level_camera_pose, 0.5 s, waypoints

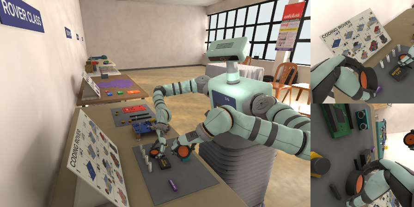R -9 542 713, -54 82 -20, 35 0 -94, 70, tips 12 -2 104, 20 80 105, 5 81 105. L 100 388 517, -5 94 34, 99 0 14, 50, tips 13 -8 104, 20 -70 105, 5 -70 105. Base. Camera 560, 0 35 94, 100 1 0
R498635428446582480535500406070t500500500i500500500m500500500 L525597379495594534599500514050t500500500i500500500m500500500 B500500500

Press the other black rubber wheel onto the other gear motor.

R498636428446582480535500406059t501505500i500494500m500495500 L525597379495594534599500514035t501485499i499508500m500507499
